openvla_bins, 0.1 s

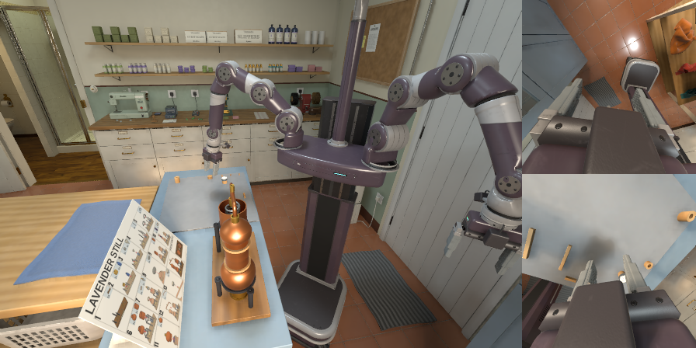R -262 -17 1231, -18 84 52, -79 -44 43, 50. L 538 214 594, -1 88 48, -86 -25 44, 94. Base. Camera 1585, 1 -88 -48

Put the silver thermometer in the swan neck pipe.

129 128 131 128 129 126 136 128 128 128 128 128 128 255 128 128 128
